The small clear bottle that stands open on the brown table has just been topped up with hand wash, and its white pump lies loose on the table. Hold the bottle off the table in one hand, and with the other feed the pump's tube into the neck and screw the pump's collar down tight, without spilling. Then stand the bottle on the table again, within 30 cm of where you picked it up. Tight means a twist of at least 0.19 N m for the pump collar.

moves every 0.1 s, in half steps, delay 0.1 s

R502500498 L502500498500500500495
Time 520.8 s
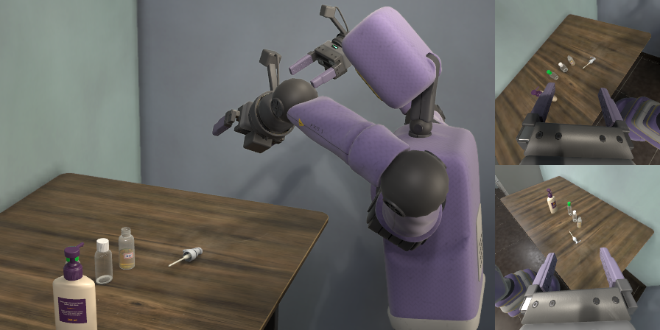C522 R532612657420543458448488585068e601637668 L500611558459555573590537523068e556599482

R498504496 L496496494508500500500
R492512492500498498500 L486492490518500499486
R484522486502494498500 L472488487530498499500
R475534483502492496496 L459486483542496501484
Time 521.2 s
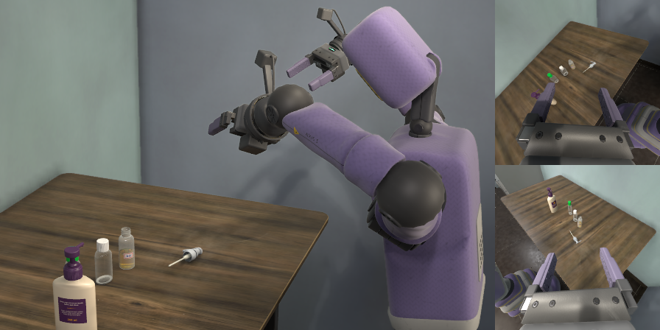C522 R530615656422544456446488583068e601637668 L497610557459545580590533528068e553604480

R467544481502490494500 L451488481550496500500
R461550479502488494500 L445492484550494498500
R457554479504488494500 L442504488548492497500
R457556479504488494495 L438516494548492495500
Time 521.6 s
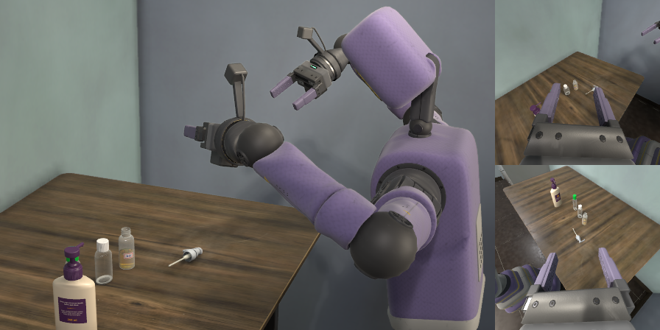C522 R520626651428549450439490578064e599636668 L484608554456513589589518542052e545621476

R457556477502488494500 L434530504548490491500
R457556477502488494500 L430546516546486489500
R457556477504488494500 L433560526538486487500
R459556477504488494496 L441566538530486487500
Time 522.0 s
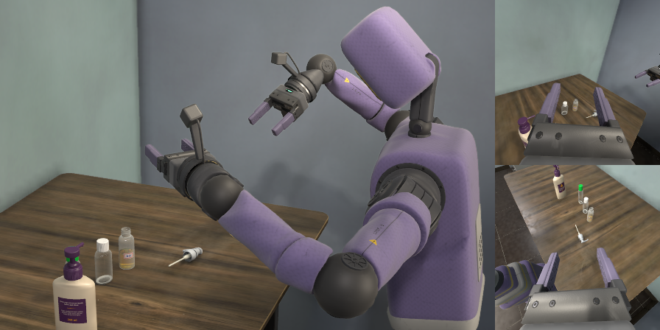C522 R510639646436553445431492572059e588644668 L468618558448487585586494551052e533638481

R459554477502488494500 L455570549520486487500
R457554477502488494500 L466572559512488488500
R457556479504488494500 L474572563506490488500
R457556479504488494496 L482574565500490488500
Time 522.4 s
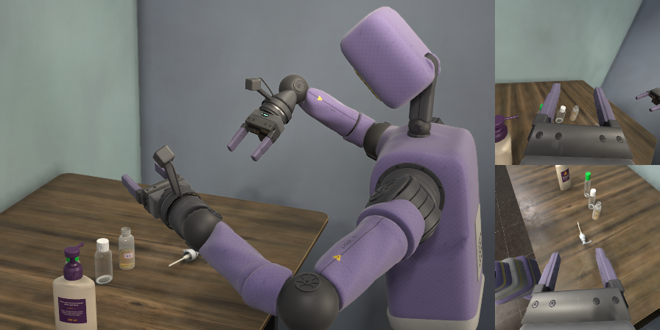C522 R499652642445558440424494564055e576649664 L459634571440483578580481557052e524646491

R459556477502488494500 L490576566496488490500
R459554479502488494497 L496576568490490492500
R459556479504488494500 L504576570484490494500
R461558477504488496500 L510578568478490497500
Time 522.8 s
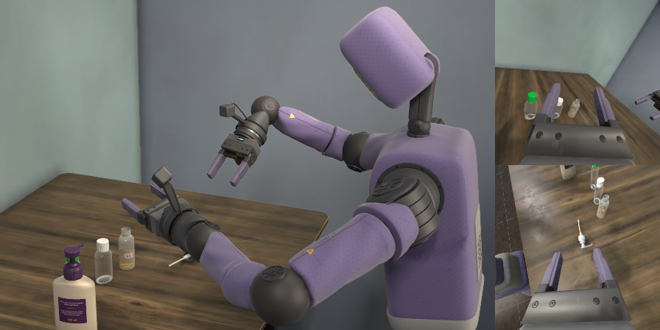C522 R489665637454561436417497556048e565653658 L457651587433492574573480565052e515649502

R467560477502490496500 L514580564474492501500
R471562477502492496500 L516582558470492503500
R479562479502494496500 L507584550472492503500
R487558480502496498500 L493582544480494503500
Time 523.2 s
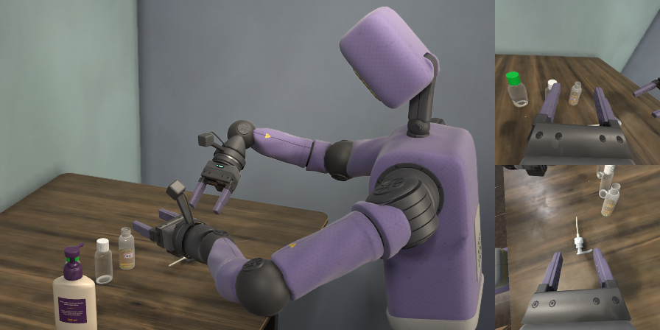C522 R482679632461563433413500550048e556655652 L459670600428506569569496572052e511654515

R493548482502498498500 L485570534490498502500
R498536486 L485552520
R502522490500498500500 L490532508
R504508494 L496512502
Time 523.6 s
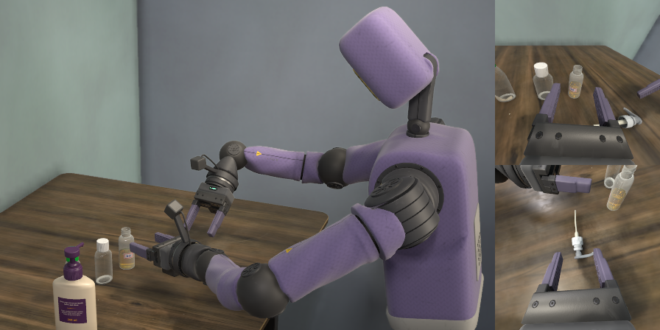C522 R481688630463564433413500549048e554657649 L456682606427508568569500573052e512660524

R504500496 L500502498
hold
L502498498
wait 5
R506496496 L504494498e494492504
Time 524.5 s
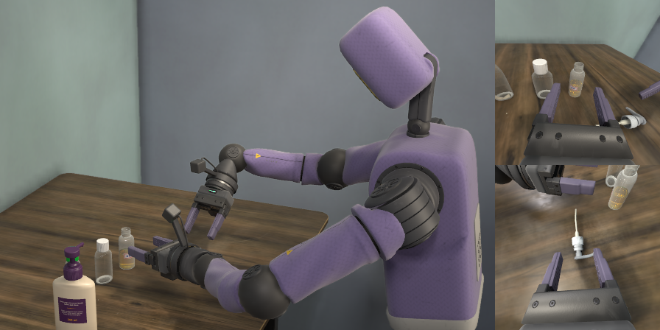C522 R481688629463564433412500548048e554658648 L455683606427509568569500573052e513662525

R508496496 L506494498
R506496496
hold
hold
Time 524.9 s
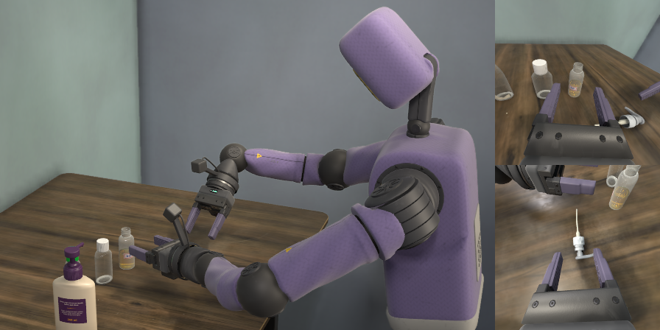C522 R481688629463564433412500548048e554658648 L456683606427508568569500573052e512661525

R500506492500500500497 L494508504
R496514486500500500495 L484518512500498500497
R493518480 L477518521
R493520478502502500495 L473514525
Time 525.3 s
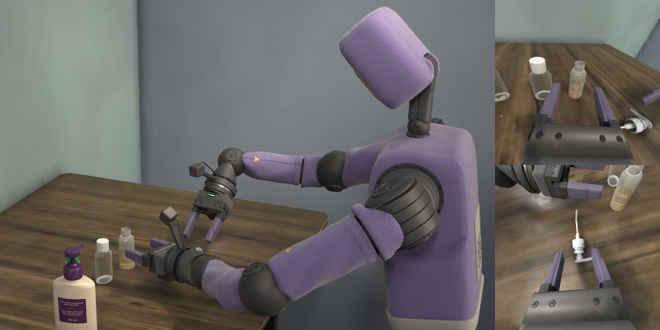C522 R480691627463564433412500548043e553659646 L452686609427508568568500573049e513663531

R493522478 L473508527
R493522480 L475502525500500500497
R493518480 L479500523498500498500
R496512484 L485498518
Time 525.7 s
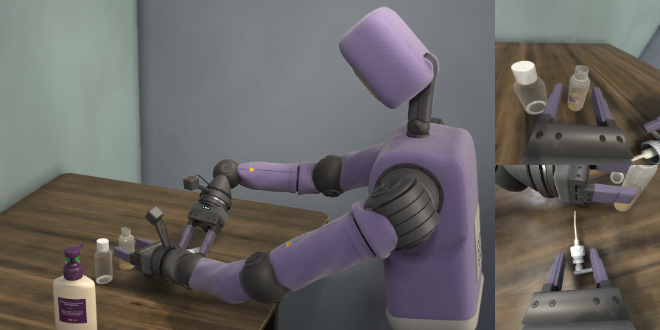C522 R477696623463565433413500549038e551660644 L446688615427509568568500573046e514664540

R500506490 L494496508500500500500
R504500494500500500497
R506496496500500500497
R506496498500500500495 L508494496500500500495
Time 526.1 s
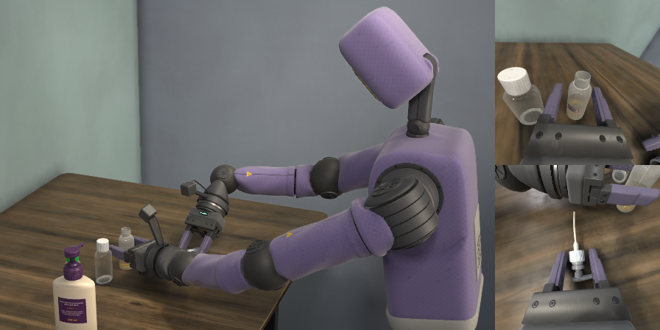C522 R476697621463565433413500549035e549660642 L443689617427509568568500573046e515662547

hold
R504496498500500500495
L508494496500500500495
R506496496500500502495
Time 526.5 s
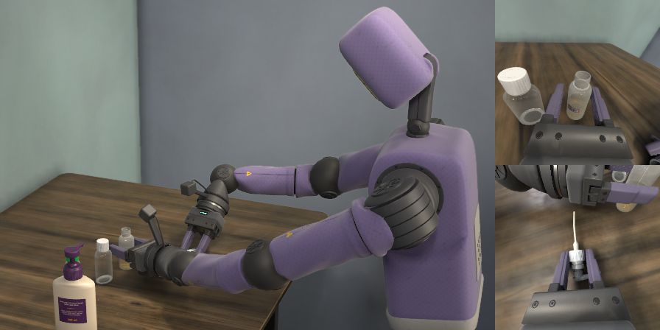C522 R476697622463565433413500549025e549660642 L443689617427509568568500573036e515662547

L508494496500500500495
R506498498500500500495
L508494496500500500495
R504498496
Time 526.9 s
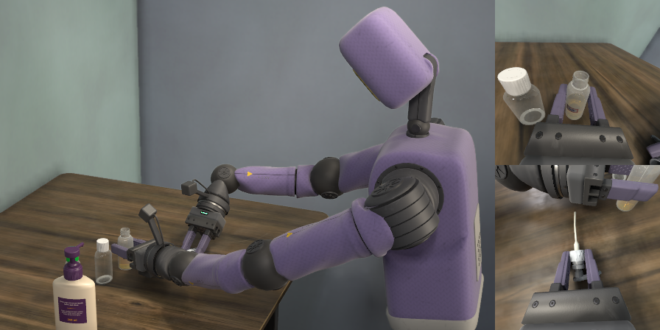C522 R477697622463564433413500548022e550660642 L443689617427509568568500573029e515662547

hold
hold
L508494496500500500495
hold
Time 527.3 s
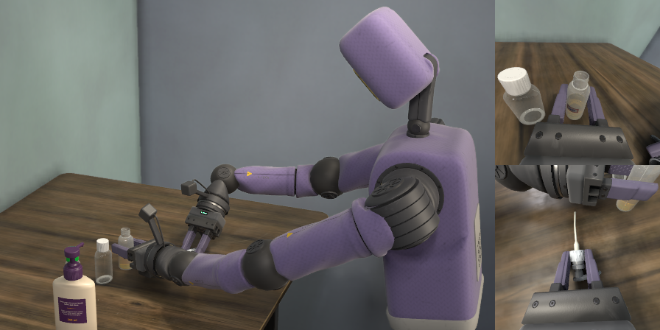C522 R476697622463564433413500548022e549660642 L443688617427510568568500573029e515662547

hold
hold
hold
R512490512 L506486496
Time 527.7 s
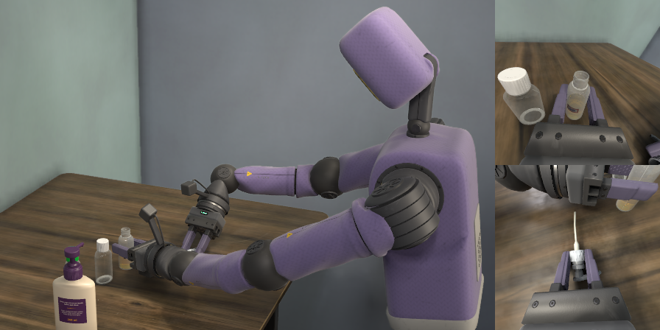C522 R476697622463564433413500548022e549660642 L443688617427510568568500573028e515662547

R521480525500502498500 L508478496
R525456533496510490500 L516468496502498500500
R525434531489522480500 L524462493502498502500
R518426513479538465500 L536468489
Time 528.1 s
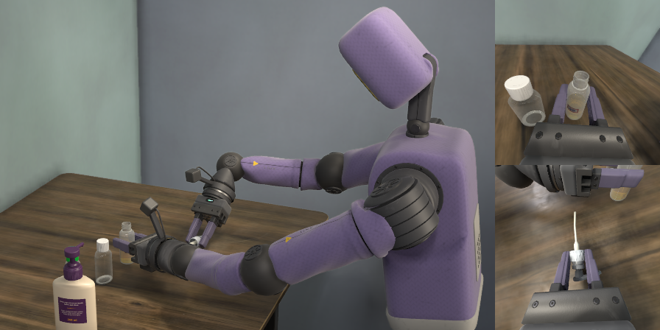C522 R480691628463565434416506554022e553659646 L444684617427509567568499574028e514662544

R510428492471552453500 L548480487
R505434480468560447500 L552490486500498500500
R503438478466562445500 L552494488
R503440478464562445500 L550494489
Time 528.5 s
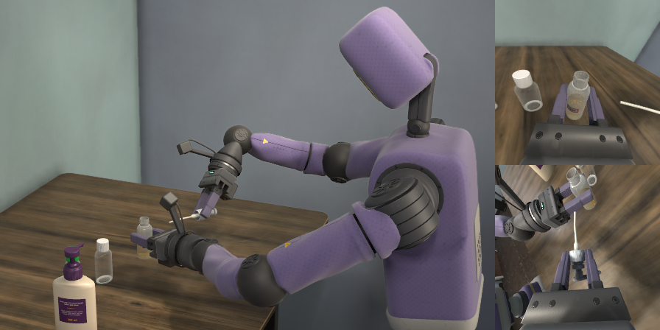C522 R482674626459565436459550577022e557654653 L456681614426509567567500574028e513662532

R503444478464562443500e488486496 L550494489
R503446478464562445500 L550494489502498500500
R503446478462564447500 L548494489
R501448480462564447500 L548494489
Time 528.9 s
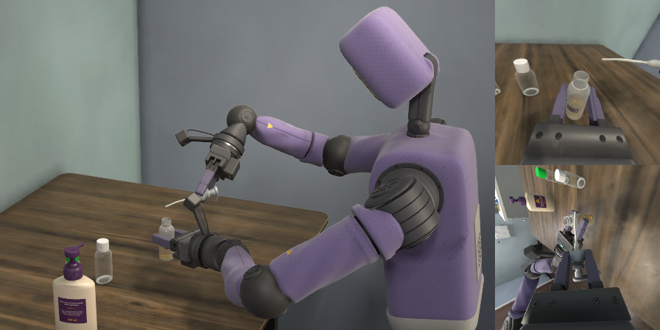C522 R482662622456565438522574563022e556651653 L466680612425509566566500575028e514664527

R501450480462562447500 L550494489e504502488
R503454480462562447500 L546496489500498500500
R503462480460562447500 L540494491
R503470480460562449500 L530496493
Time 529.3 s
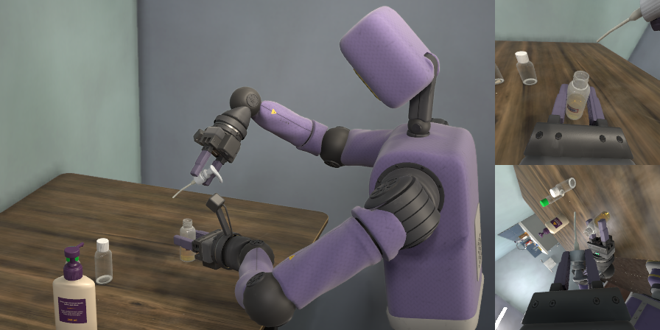C522 R482653618454566441567570525022e554647654 L475680610425510565566500575028e515664524

R503478478461564451500 L520496495
R503486478459564451500
R503494478459562451500
R501500476463558455500 L502498500
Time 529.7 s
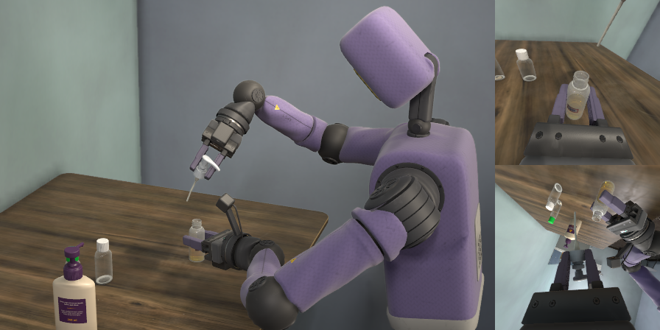C522 R482649614450566444587538468022e553645653 L479679609425509565566500575028e516665523

R499502474467552461500
R499502472473540471500
R499502470481526479500
R499502478490514488500
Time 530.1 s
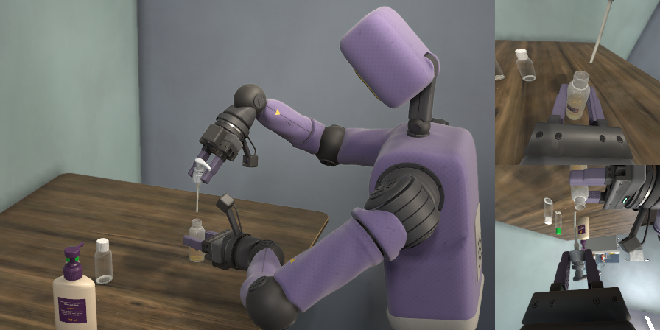C522 R481650608449567446574502433022e550646651 L479679609425509565566500575028e516665523

R500500490496506496500 L502498498
hold
hold
hold
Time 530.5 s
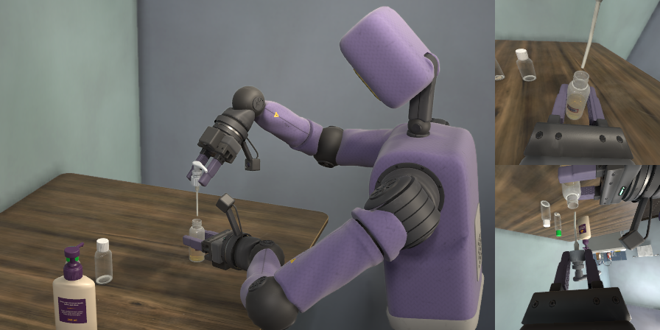C522 R481650606449567446572500431022e550646650 L479679609425509565566500575028e516665523

hold
hold
R502500500 L502500500
hold
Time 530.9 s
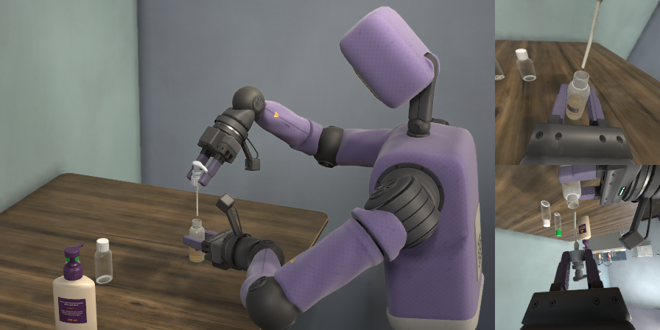C522 R481650607449567447572500431022e550646650 L479679609425509565566500575028e516665523

hold
hold
R502512498
R502526498502500502500
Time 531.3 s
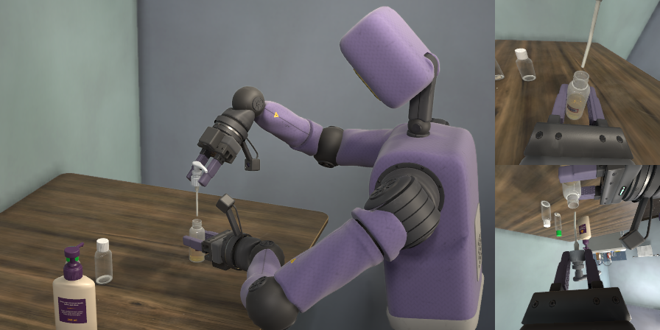C522 R481651607449567447572500431022e550647650 L479680609425509565566500575028e516665523

R504538498
R504546496
R504544496
R504540496
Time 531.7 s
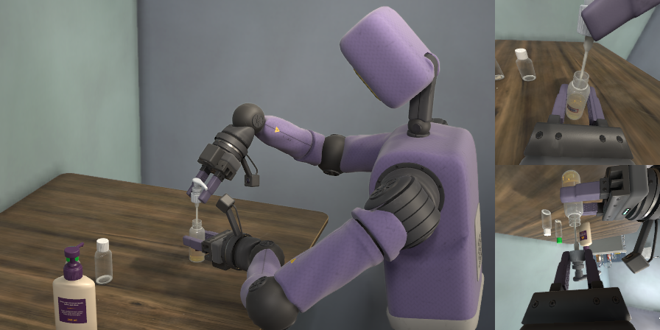C522 R481661606448567447572501431022e553652651 L479680609425509565566500575028e516665523

R502536498
R502530498
R504518498
hold
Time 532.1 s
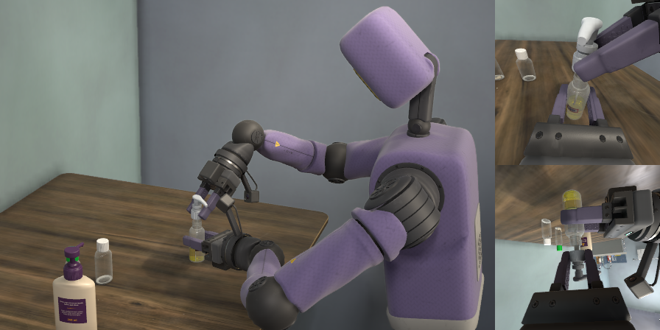C522 R481667606448567447572501431022e554655650 L479680609425509565566500575028e516665523

R502500500
hold
hold
hold
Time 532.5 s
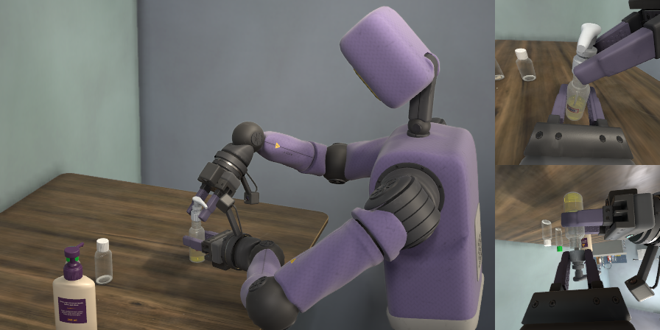C522 R481668606448567447572501431022e555655650 L479680609425509565566500575029e516665523

R502500498
R502502500500500498500
R502506500
R502510500
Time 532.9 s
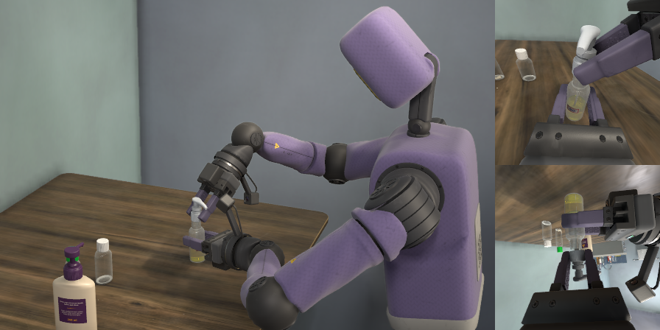C522 R481668606449568447572500431022e554655650 L479680609425509565566500575029e516665523

R502512500
R504514500
R504512498 L502494498502500502500
R504510498
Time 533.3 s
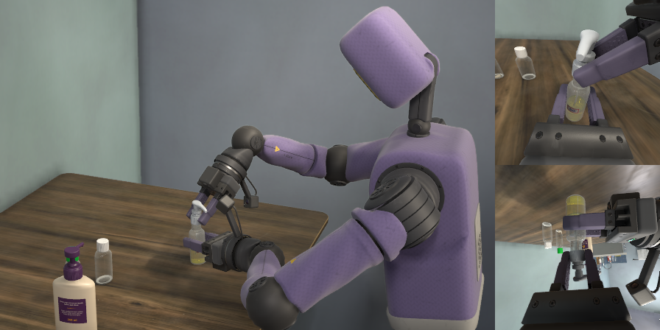C522 R481670606448567447572501431022e555656650 L479681609425510565566500575029e516666523

L500490500
hold
hold
hold
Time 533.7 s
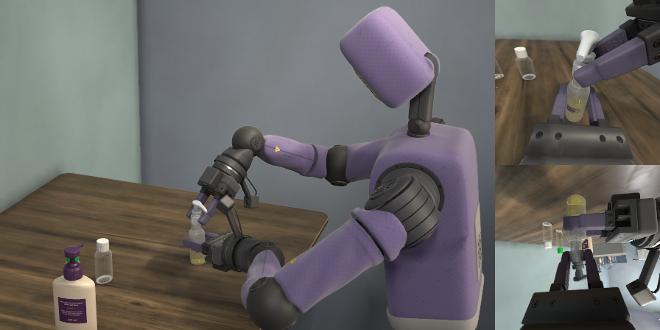C522 R480670607448567447572501431022e555656650 L479681609425510565566500575029e516666523

R504502498
R502494498502500496500 L500492500504500504500
R502492498 L498494500506500508500
R502492498502500496500 L500498500506500508500
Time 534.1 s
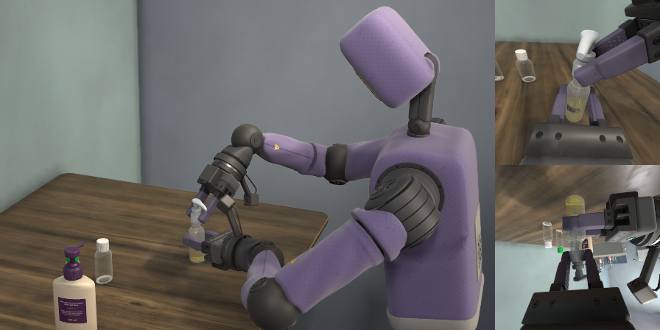C522 R480669607449568447572500431022e554655650 L478679609425505566566500575029e517666523

R504492498500500498500 L502500502506500506500
L502500502504500506500
L502500500502500504500
hold
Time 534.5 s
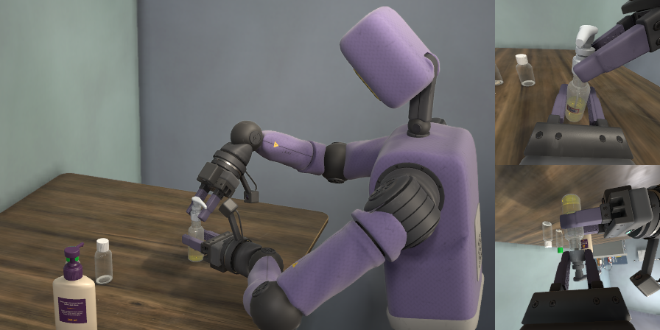C522 R481668606450569448572500430022e554655650 L478679610425500566566500575029e518668524

hold
hold
R502498500498500502500
R500500502498500504500
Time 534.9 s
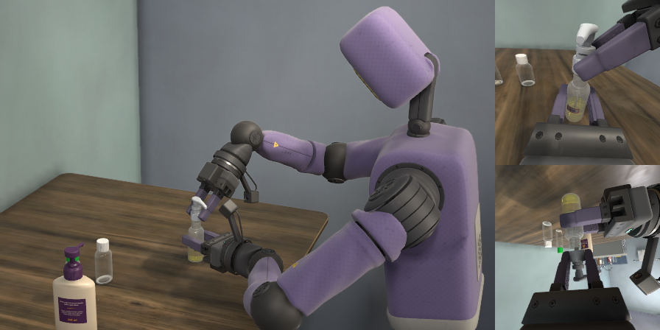C522 R480668607449568447572500431022e554655650 L478679610425500566566500575029e518668524

hold
hold
hold
hold
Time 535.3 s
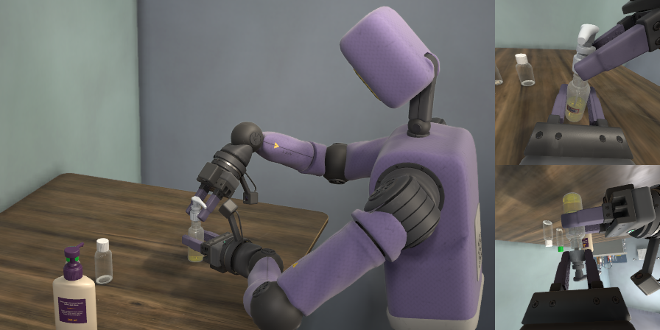C522 R480668607448567447572500431022e555655650 L478679610425500566566500575029e518668524

hold
hold
hold
hold
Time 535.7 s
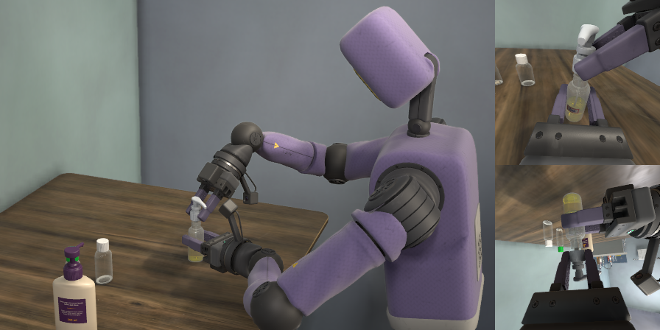C522 R480668607448567447572500431022e555655650 L478679610425500566566500575029e518668524

hold
R504502498
R504506498
R502508500
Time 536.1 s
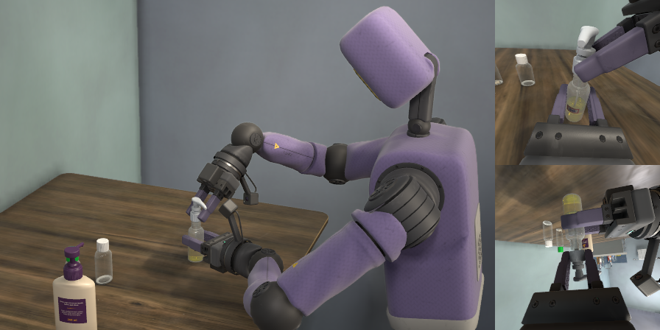C522 R480669607448567447572500431022e555656650 L478679610425500566566500575029e518668524

R502508500
R502508498
R502506498
R502504498
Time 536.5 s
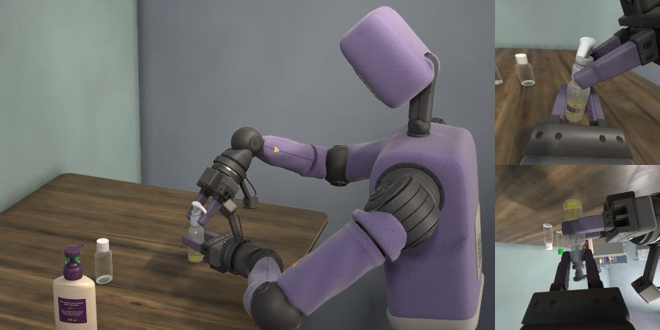C522 R480671607448567447572500431022e555657650 L478679610425500566566500575029e518668524

hold
hold
hold
R504500498500500500538 L502496498500500500504
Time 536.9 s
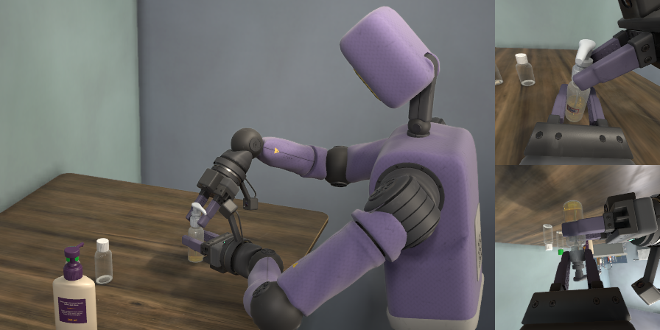C522 R480671607448567447572500431022e555657650 L478680610425500566566500575029e518668524

hold
hold
R502500500
hold
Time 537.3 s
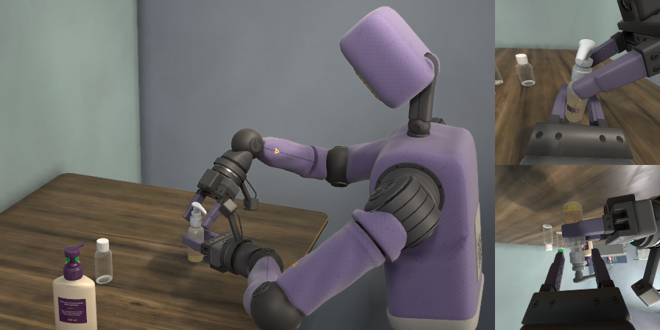C522 R480672607448567447572500431056e555657650 L478679610425500566566500575029e518668524

hold
R502498498508496496500
R504498498522490489500
R506498496539478481507
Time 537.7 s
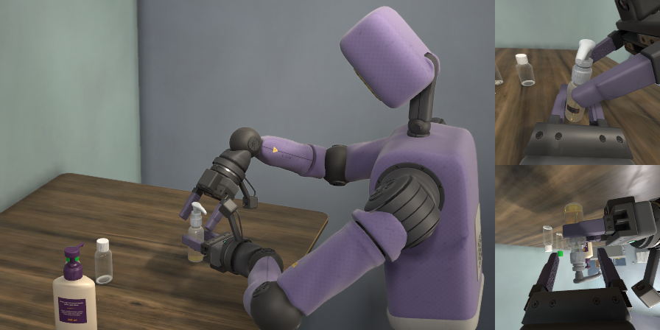C522 R480672607453573450574502433060e553655649 L478679610425500566566500575029e518668524

R506496496555466474500
R508494498561452474508
R510494496559436476500
R510496496551422482500
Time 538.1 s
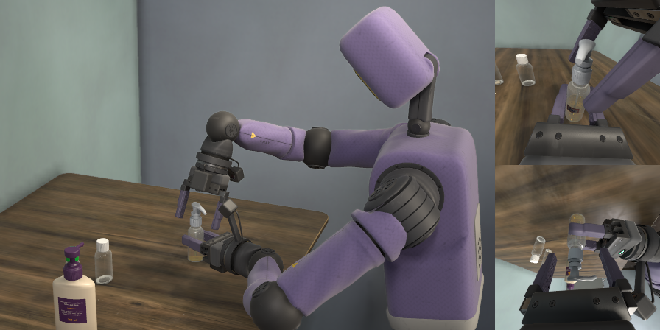C522 R481671607479594473592509461068e543644642 L478679610425500566566500575029e518668524

R508496498542414487500
R508496498530410491500
R508496498522404495500
R506498500514402500500
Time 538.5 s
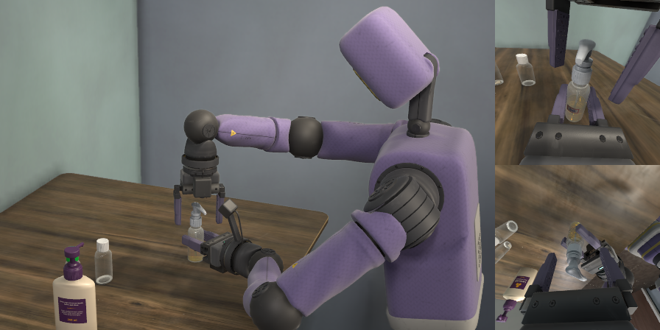C522 R482671606500600497592501539068e534633629 L478679610425500566566500575029e518668524

R504500500506400502500
R504498500502400500500
R504498500500400500500
R504500500500398502500
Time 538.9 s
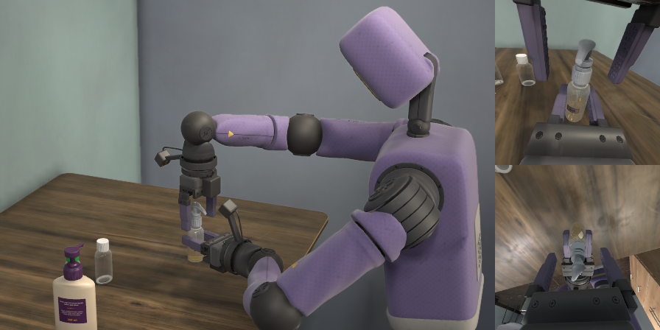C522 R482671606501600500539500592068e534632627 L478679610425500566566500575029e518668524

R504500500500398502500
R506498500500400500500
R506498502500400500500
R504498502500400500500
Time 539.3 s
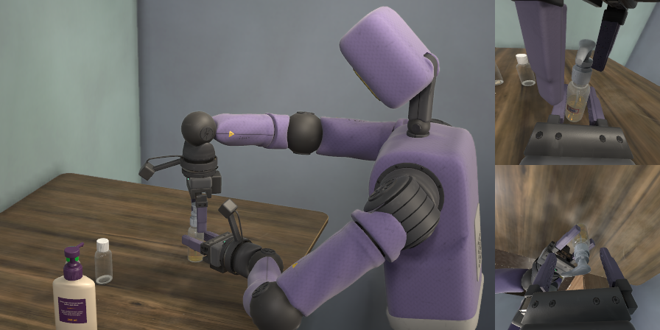C522 R482671606500600501463500593068e534631628 L478679610425500566566500575029e518668524

R504498500498400500500
R504500500498398500497
R502500502500398500500
R502502504500402500500
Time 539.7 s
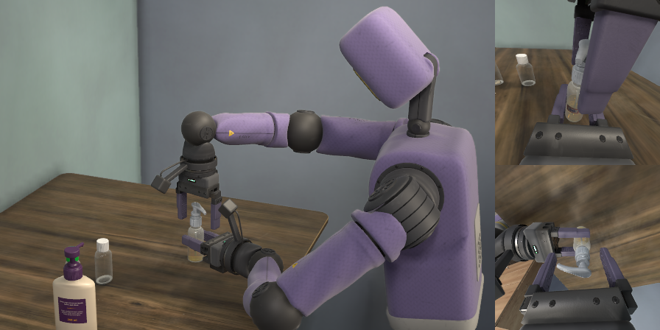C522 R482671606500600500408500540065e534630628 L478679610425500566566500575029e518668524

R500504504500402500493
R500502506500414502500
R502502506500434502493
R502502504500458500500
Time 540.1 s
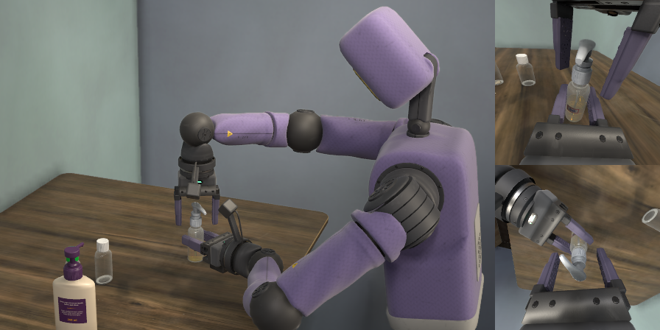C522 R481672607500600500403500477051e534630628 L478679610425500566566500575029e518668524

R504500502500482500495
hold
hold
hold
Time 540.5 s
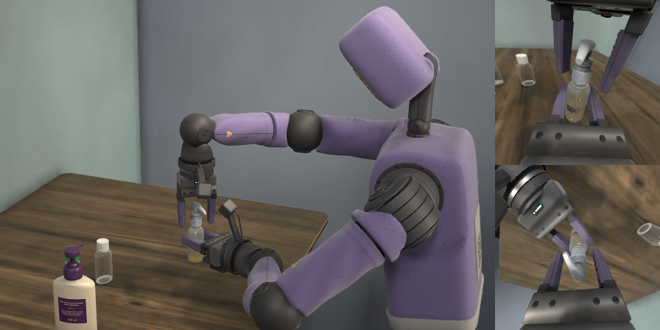C522 R481672608500600500405500469046e534630628 L478679610425500566566500575029e518668524

hold
hold
R506498502
hold
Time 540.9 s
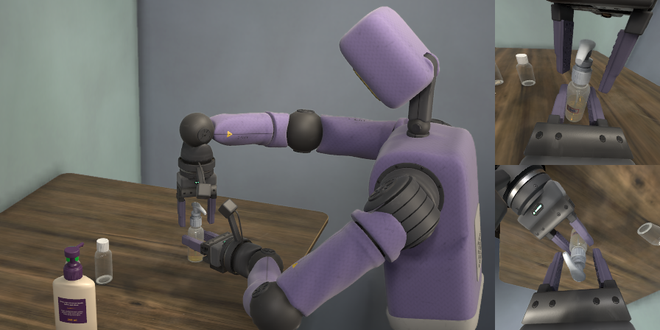C522 R481672608500600500405500469046e534630628 L478679610425500566566500575029e518668524

hold
hold
R504498500500500500494
R504496500
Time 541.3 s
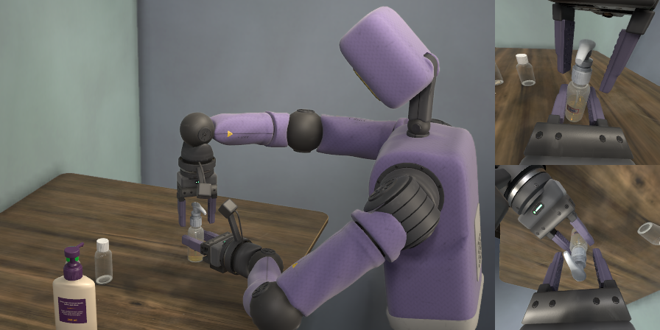C522 R481672608500600500405500469046e534630628 L478679610425500566566500575029e518668524

R504496498500500498492
R504498498500500500492
hold
R506500502500500500492
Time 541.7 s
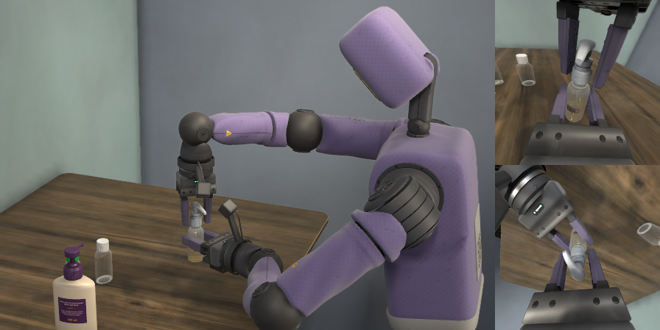C522 R481671608500600500405500469032e534630628 L478679610425500566566500575029e518668524

hold
R504498500500500500492 L502498500
hold
R506498500500508500500
